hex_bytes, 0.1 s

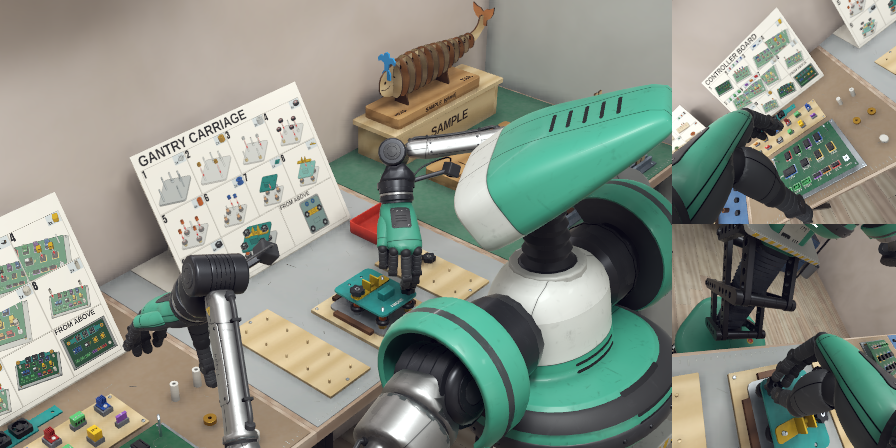R 114 1142 1626, 0 100 0, 9 0 -100, 5, tips 15 37 125, 23 56 126, 7 56 125, -10 40 66, -21 39 60. L -217 950 1169, 0 100 0, 73 0 -68, 96, tips 15 12 123, 21 -106 124, 4 -106 125, -13 -107 122, -28 -104 102. Base. Camera 2065, -1 53 85, 100 1 0

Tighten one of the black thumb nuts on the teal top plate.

800800800800800800F3F800800800800800800800800800800800800800800800800800800800800800000800800800800800800800800800800800800800800800800800800
